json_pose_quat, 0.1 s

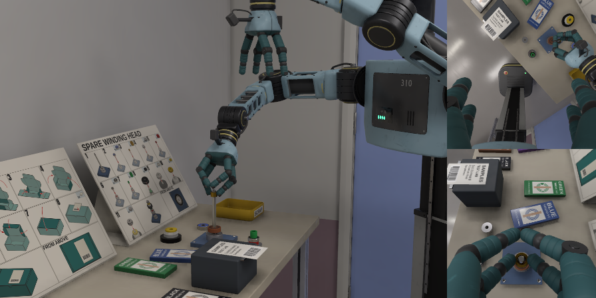R 537 -212 155, 49 45 -75, 68 -74 0, 0, tips 19 -8 128, 19 6 127, -19 15 131, -19 -15 131. L 470 -72 458, 0 0 -100, 0 -100 0, 112, tips 19 66 131, 19 -66 131, -19 -66 131, -19 66 131. Base. Camera 1129 1090 498, -43 -89 -17, -90 43 -1
{"right": {"position": [0.537, -0.212, 0.155], "rotation": [0.128, -0.870, -0.340, -0.333], "gripper": 0.000, "thumb": [0.019, -0.008, 0.128], "index": [0.019, 0.006, 0.127], "middle": [-0.019, 0.015, 0.131], "ring": [-0.019, -0.015, 0.131]}, "left": {"position": [0.470, -0.072, 0.458], "rotation": [0.001, -1.000, 0.000, 0.000], "gripper": 0.112, "thumb": [0.019, 0.066, 0.131], "index": [0.019, -0.066, 0.131], "middle": [-0.019, -0.066, 0.131], "ring": [-0.019, 0.066, 0.131]}, "base": [0.000, 0.000, 0.000]}

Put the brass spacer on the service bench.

{"right": {"position": [0.527, -0.212, 0.191], "rotation": [0.129, -0.870, -0.341, -0.332], "index": [0.019, 0.005, 0.127], "middle": [-0.019, 0.004, 0.126], "ring": [-0.019, -0.004, 0.127]}}
